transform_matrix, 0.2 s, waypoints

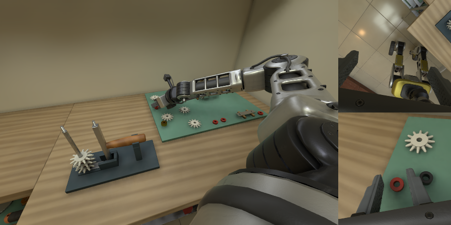R 543 -428 903, 79 1 -62, 1 -100 0, 37. L 365 233 1301, 0 0 -100, 0 -100 0, 110. Base. Head -46 37. Camera 101 -62 1271, 56 -57 -60, -72 -70 0
right matrix: 0.617 0.012 0.786 0.543 0.005 -1.000 0.012 -0.428 0.787 -0.003 -0.617 0.903; gripper: 0.037
left matrix: 1.000 0.002 0.001 0.365 0.002 -1.000 0.000 0.233 0.001 0.000 -1.000 1.301; gripper: 0.110
base: 0.000 0.000 0.000
head: -0.798 0.640

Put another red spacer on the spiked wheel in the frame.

right matrix: 0.617 0.013 0.787 0.543 0.005 -1.000 0.013 -0.428 0.787 -0.004 -0.617 0.890
